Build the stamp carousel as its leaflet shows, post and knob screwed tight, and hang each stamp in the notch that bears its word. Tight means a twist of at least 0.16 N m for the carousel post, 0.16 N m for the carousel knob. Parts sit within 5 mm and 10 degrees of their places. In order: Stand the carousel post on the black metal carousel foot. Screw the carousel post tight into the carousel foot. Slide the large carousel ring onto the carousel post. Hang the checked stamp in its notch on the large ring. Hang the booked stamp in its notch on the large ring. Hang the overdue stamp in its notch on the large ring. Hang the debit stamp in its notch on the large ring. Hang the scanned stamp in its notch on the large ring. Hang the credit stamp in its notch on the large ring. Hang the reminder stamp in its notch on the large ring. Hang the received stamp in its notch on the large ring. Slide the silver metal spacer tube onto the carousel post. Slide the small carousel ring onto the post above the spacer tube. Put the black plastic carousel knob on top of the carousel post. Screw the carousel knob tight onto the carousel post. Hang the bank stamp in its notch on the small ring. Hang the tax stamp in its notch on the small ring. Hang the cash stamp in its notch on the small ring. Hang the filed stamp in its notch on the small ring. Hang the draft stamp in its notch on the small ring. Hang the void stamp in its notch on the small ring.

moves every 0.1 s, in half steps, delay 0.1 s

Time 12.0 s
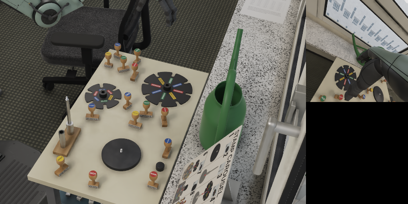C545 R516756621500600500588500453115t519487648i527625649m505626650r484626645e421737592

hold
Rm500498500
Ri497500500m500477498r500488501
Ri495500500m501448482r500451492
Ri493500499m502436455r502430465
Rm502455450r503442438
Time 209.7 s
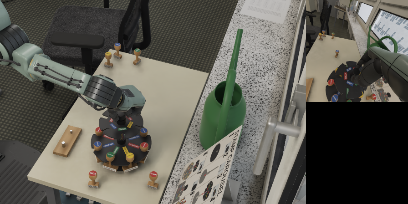C545 R489778512488598518583501556012t519535649i521579650m509552582r487549572e403727530

R496500499498558499500m500500496r500501497
R496500499498560499500
R497500500500560500500t502508498m500501497r500501497
R497500500500558500500
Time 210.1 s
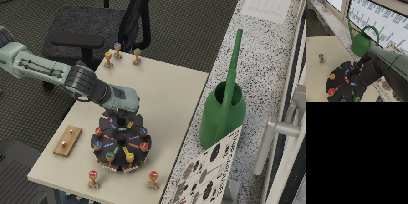C545 R489778512497598521599501513012t519535649i521579650m509552577r487550569e391734539

R497500500498558499500
R497500500498558499500m500501499r500501499
R497500500498558499500
R499500502500558500500
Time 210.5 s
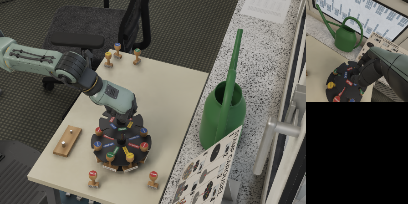C545 R489778512506598520595500468013t520535649i521579650m508554576r487551567e381737547

R499500502500556500500
R499500502498552499500
R499500502498552499500
R499500502500552500500
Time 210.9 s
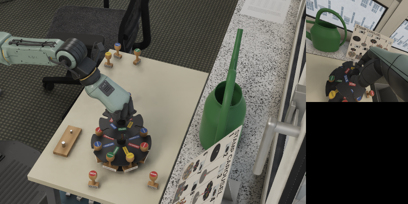C545 R489778512515598515573500432013t519534649i521579650m508554576r487551567e377738552

R499500502500552500500
R499500502500554500500
R499500502500556500500
R500500503500558503500
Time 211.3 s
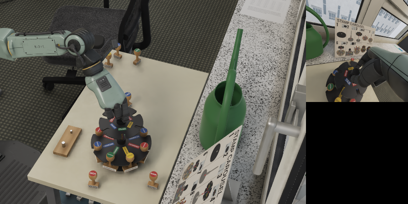C545 R489778512520598508539500408013t519534649i521579650m508554576r487551567e379738554

R500500503500560503500
R502500501500560500500
R500500503500560500500
R500500503500558503500
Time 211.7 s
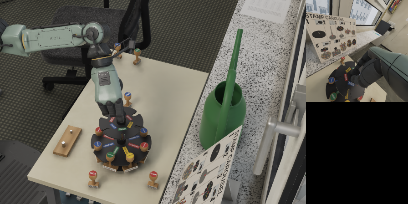C545 R489778513523597498494500400013t519534649i521579649m508554576r487551567e389736554

R502500501502558504500
R502500501502558501500
R502500501502556501500
R500500500502542504500
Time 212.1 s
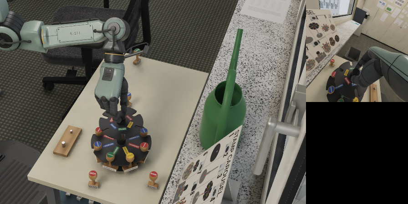C545 R489778513520597489452500412013t519534648i521579649m509554576r487551567e403731554

R500500500502526504500
R500500500502512501500
R498500499502504501500t504509498
hold
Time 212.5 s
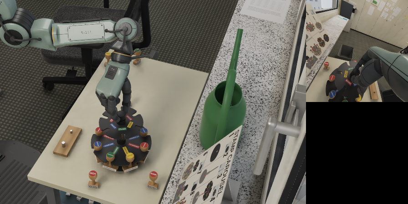C545 R489778513517598487441500419013t519534649i521578649m509554576r487551567e408729554

hold
Rt502507498i501495499
R501500498500498500500t500502500i500498500
R500500497500490500500t499500500i500501500
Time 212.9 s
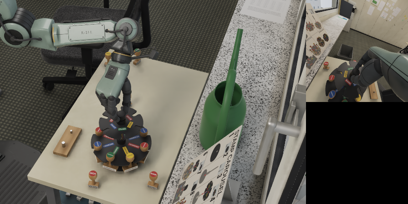C545 R489778513517598487442500419014t520534649i521579650m509554576r487551567e408729554

R498500499500480500500t500499500
R498500499502464501500i500501500
R498500499502450501500t501499500i500501500
R497500498500444500500t500499500i500502500
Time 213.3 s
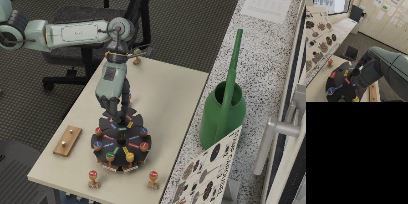C545 R489778513519598493465500406016t520532649i521580650m509554576r487551567e400733554

R497500498500440497500t500499500i500501500
R498500496500440497500i500499500
R500500497500440500500i500499500
R501500498500440500500t500499500m500499503r500499502
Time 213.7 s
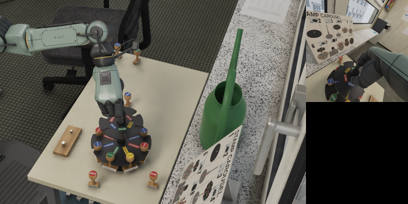C545 R489778512519598503510501401017t520531649i521580650m509554576r487551567e386737554

R500500497500440497500i500501500m500499504r500499503
R500500497500442497500m500499504r500499504
R501500498501444498500m500500506r500499506
R501500498501444498500i500501500m499500507r500499506
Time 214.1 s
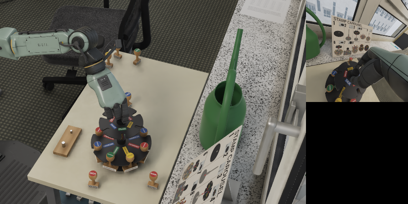C545 R489778512517598511553501415017t520530649i521581650m509552581r487550572e378738553

R501502498501446498500i499501500m500500503r500499506
R501500498501448498500m500500503r500499504
R501500498501448498500m500500503r500499503
R501500498501448498500
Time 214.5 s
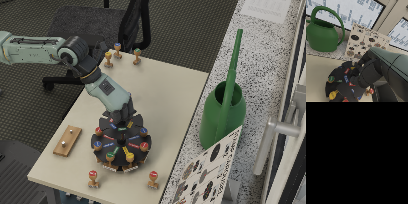C545 R489778512511598517583501444018t520530649i520582650m508552587r487548579e378738551

R502500497500446500500m500500503r500500501
R504500498500444500500
R503500500501442498500
R503500500502440501500
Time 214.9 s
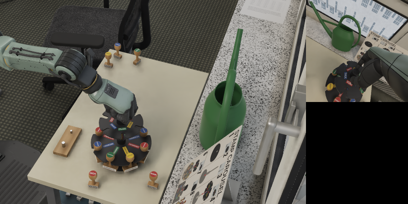C545 R489778512503598520599500484018t520530649i520582650m508552589r487548580e384737545

R503500500502440501500
R503498500502442501500
R503500500500442500500
R502500501500440500500
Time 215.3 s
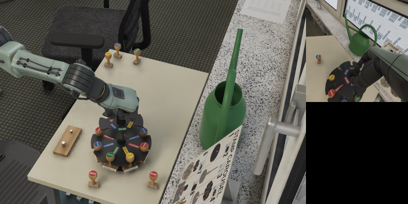C545 R489778512494598519596500530018t520530649i520582650m508552589r487548580e395732536

R502500501502440501500
R503498500502442501500
R503498502500442503500
R503500502499442502500
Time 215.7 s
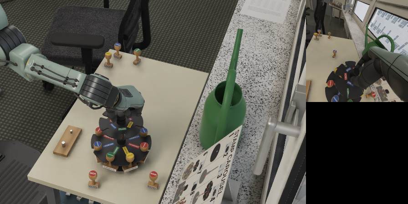C545 R489778512486598515572500569018t520530649i520582650m508552589r487548580e408724527

R502500501500446500500
R502498501502458501500
R502498501500474503500
R500498500500488500500
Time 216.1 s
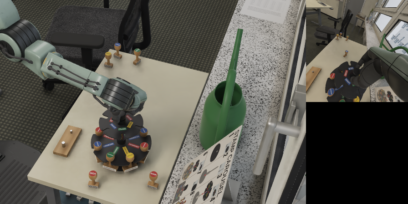C545 R490778512481598510546500589018t520530649i520582650m508552589r487548580e418716523

hold
R499500502
hold
hold
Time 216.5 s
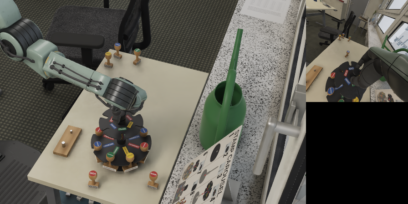C545 R490778512482598509545500589018t520530649i520582650m508552589r487548580e418716523

hold
Rt500504500i500498500
Rt500505500i501496500
Rt500505500
Rt499500500i501496500
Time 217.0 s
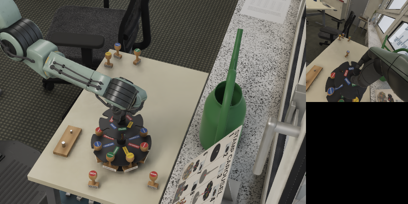C545 R490778512482598509545500589014t519533649i521579650m508552589r487548580e418716523

Rt500502500i500499500
Rt500506498i500496499m500500498r500500498
Rt501510497i500493498m500499496r500500496
Rt501509498
Rt501509498i501492498m500500496r500500496
Rm500500496r500500497
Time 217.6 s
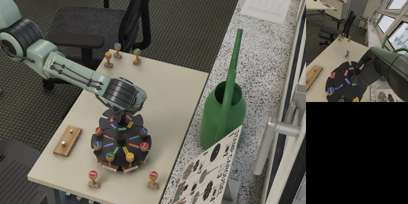C545 R490778512482598510545500589011t520535648i520579650m508551585r487548575e418716523

R501498498499500502500m500500496r500500497
Rm500500496r500501497
R500498500500506500500
R500498500500514500500m500500496r500501497
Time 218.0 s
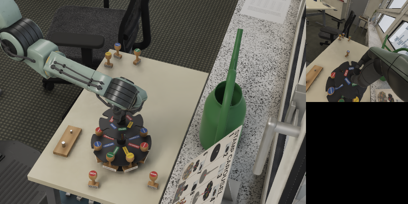C545 R490778512481598509547500588011t520535648i520579650m509552580r487549571e418717523

R500498497500528500500
R500498497500544500500m500501497r500501497
R500498497498554499500
R500500497498558499500
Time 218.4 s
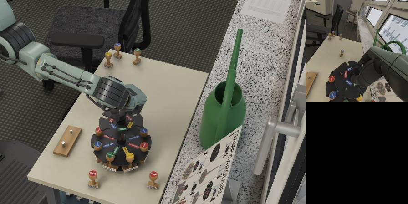C545 R490778512485598514571501570012t520535648i521579650m509553576r487550568e409724527

R497500498501560498500m500502499r500502499
R497498498501560498500
R498498499500558500500
R498500499498558499500
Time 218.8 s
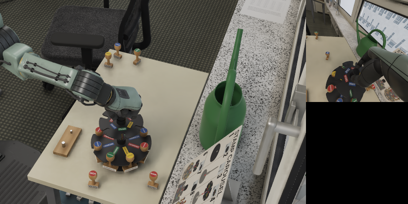C545 R489778512493598520595501531013t520534648i521578650m509554575r487552567e396732535

R498500499498560499500
R497498500500560500500
R497498500500558500500
R498500499500558500500
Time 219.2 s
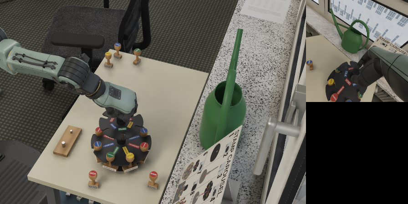C545 R489778512502598521599501485013t519534648i521578650m509555575r487552567e385736544

R497500500498558499500
R497498500498556499500
R499498502500554500500
R499500502500552500500
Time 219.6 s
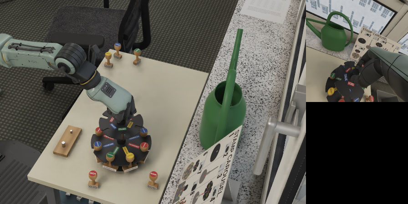C545 R489778512511598518583501444013t519534649i521578649m509555575r487552567e378738550

R499500502500552500500
R499498502499552502500
R499498502499554502500
R499500502500556500500
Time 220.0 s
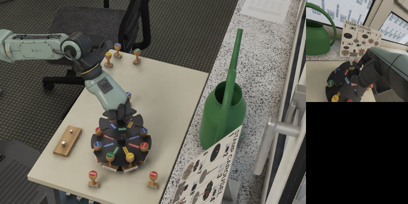C545 R489778512517598512554500416013t519534649i521578649m509555575r487552567e378738553

R499500502500556500500
R499500502499558502500
R502500501500560503500
R502500501502560501500
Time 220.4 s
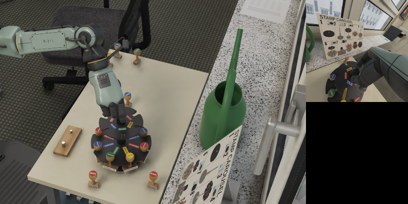C545 R489778512521598503512500401013t519534648i521578649m509555575r487552567e385737554

R500498503500560503500
R500498503500560503500
R502500501502560501500
R502500501502558501500
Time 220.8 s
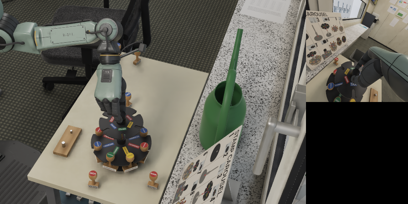C545 R489778513521598493466501406013t518534648i520578649m509555575r487552567e398733554

R502500501500548503500t504510498i501494499
R500500500502534504500
R500498500503520502500
hold
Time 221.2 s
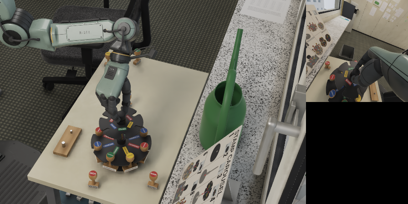C545 R489778513518598488442500419013t518535648i520579650m509555575r487552567e408729554

hold
Rt503507499i501494499
R500500497502498501500t501502500i500498500
R500500497502490501500t499500500i500501500
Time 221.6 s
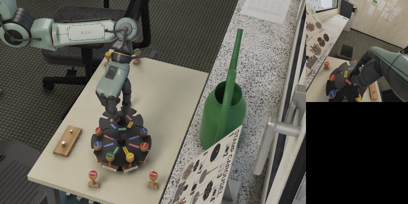C545 R489778513518598488442500419014t518534649i520579650m509555575r487552567e408729554

R498500499502480501500t500500499
R497502498500464500500t500499500i500501500
R497502498500450500500i500501500
R496500499500444500500t500498500i499503500
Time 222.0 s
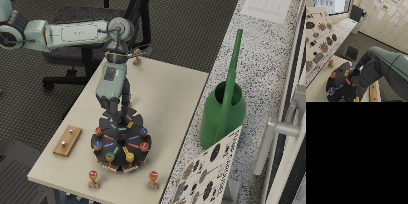C545 R489778512520598493465500406016t518532649i520580650m509555575r487552567e400733554

R497502498500442500500i500502500
R498502496500440500500
R500502497500440500500
R498502499500440500500
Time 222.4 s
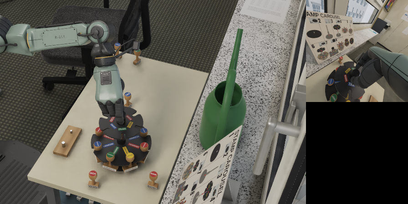C545 R489778512520598502510500400019t518530649i520582650m509555575r487552567e387737554

R498500499500440497500
R498500499500442497500
R500502497501442498500
R502500497501444498500t501499500m500499505r500498504
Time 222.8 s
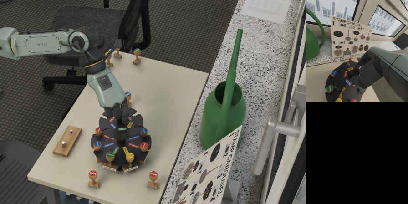C545 R489778512517598511553500415019t518530649i520582650m509555575r487552567e378738553

R501500498501448498500m500499507r500498506
R501502498501448498500m500499507r500499506
R501502498500448500500m499499506r500499506
R501500498500448500500m499498505r500499506
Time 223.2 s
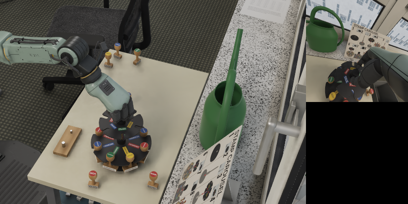C545 R489778512511598516582500443019t519530649i520583650m508553584r487550574e378738551

R501500498501446498500m500499504r500498505
R503500500503444500500m500500503r500499503
R503500500502442501500i499500500m500501502
R503500500500442500500m500501502
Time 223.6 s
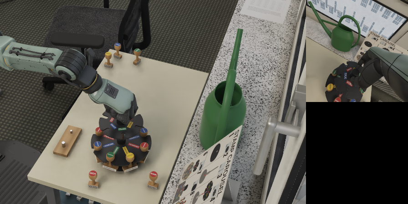C545 R489778512503598520599500483019t519530649i520583650m508552588r487548579e384736545

R503500500502442501500
R503500500502442501500
R503498500502440501500
R502500501502440501500
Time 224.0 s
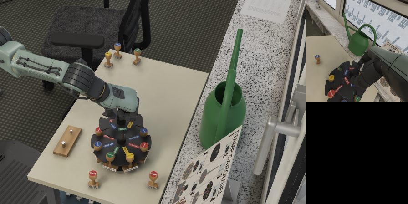C545 R490778512494598519596500528019t519530649i520583650m508552589r487548579e395732536

R502500501502442501500
R502500501500442500500
R502498501500440500500
R503498502502442501500
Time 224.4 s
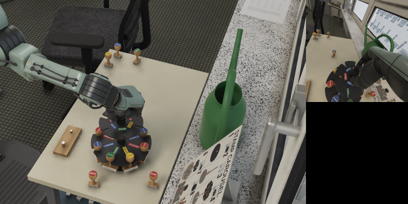C545 R489778512486598515573500568019t519530649i520583650m508552589r487548579e407725527

R503498502500446503500
R502500501499460502500
R500498500500476500500
R499498502500488500500
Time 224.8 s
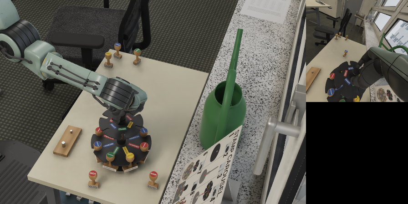C545 R490778512482598510548500588019t519530649i520583650m508552589r487548579e417717523

hold
hold
hold
Rt501503500i501495500
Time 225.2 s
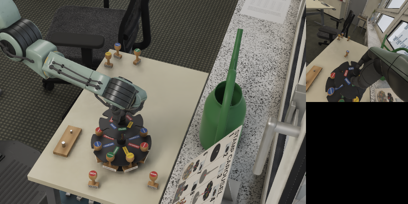C545 R490778512482598509547500588019t519530649i520583650m508552589r487548579e418717523

Rt501505500i501494500
R500500500i501494500
Rt500504500i500499499
R500500500500502500500t500501500i500496499
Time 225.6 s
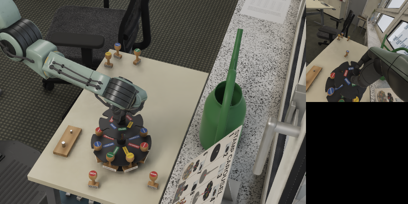C545 R490778512482598509547500588013t520533649i521579651m508553589r487548579e418717523

R500500500500504500500t500505499i501492498m500500498r500500498
R500500500502510501500t500508498i501489498m500499496r500500496
R498500499502520501500
R498500499500536500500t501509498m500500496r500500496
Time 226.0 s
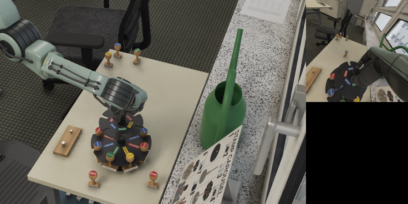C545 R490778512482598511554500584012t519534649i520578650m508552586r487548576e415719524

R497500498498550499500m500500496r500500497
R497500498500556500500m500500496r500500497
R497500498501558498500m500500496r500501497
R497500498501558498500
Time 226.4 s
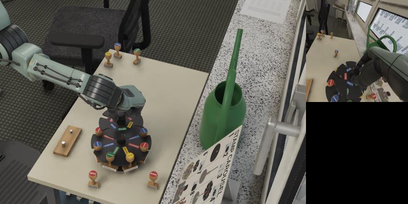C545 R490778512488598518584500555012t519534649i520578650m508552581r487549572e403727530

R497500498500558500500m500500496r500501497
R497500500498560499500
R497500500498560499500t502508498m500501497r500501498
R497500500500558500500
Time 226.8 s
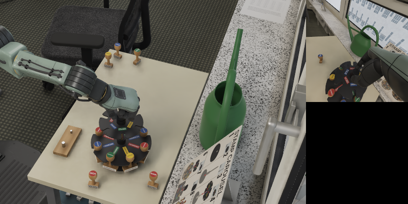C545 R489778512497598521599500511012t519534649i520578650m508553577r487550569e390734539

R497500500500558500500m500502499r500502499
R497500500498558499500
R496500502498558499500
R496500502500556500500
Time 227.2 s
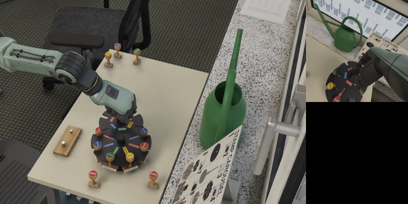C545 R489778512507598520594500467013t520534649i520578650m508554576r487552568e381737547

R499500502500554500500
R499500502500552500500
R499500502500552500500
R498500503499552502500
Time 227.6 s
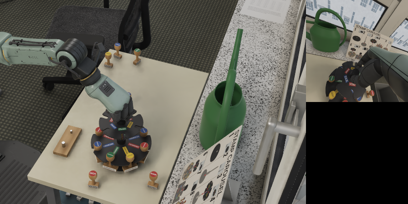C545 R489778512515598516573500432013t520533649i520577650m508554576r487552568e377738552

R498500503499552502500
R500500503500554500500
R500500503500556500500
R499500504499558502500
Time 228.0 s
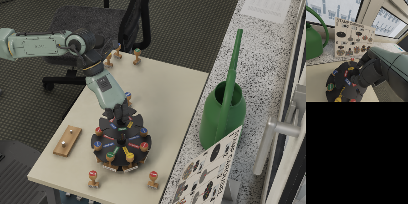C545 R489778512520598509539500408013t519533648i520577650m508554576r487552568e379738553

R500500503499560502500
R500500503500560503500
R500500503502560501500
R500500503502558501500
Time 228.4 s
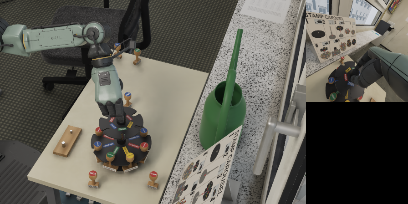C545 R489778512522598499493500400013t519533648i520577650m508554576r487552568e390736554

R502500504500558503500
R503500502500558503500
R503500502500554503500
R502500501502540501500
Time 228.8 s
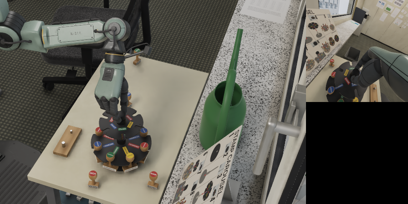C545 R489778513519598489452500412013t519533648i520577650m508554576r487552568e404731554

R502498501503526502500
R500498500503514502500
hold
hold
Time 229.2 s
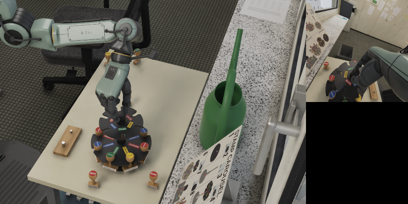C545 R489778513517598488441500419013t519533648i520577650m508554576r487552568e408729554

Rt502507498i501493498
R500500500500498500500t500502500i500498500
R500500500500490500500t500499500i500501500
R500498500500480500500
R498500499500464500500t500499500
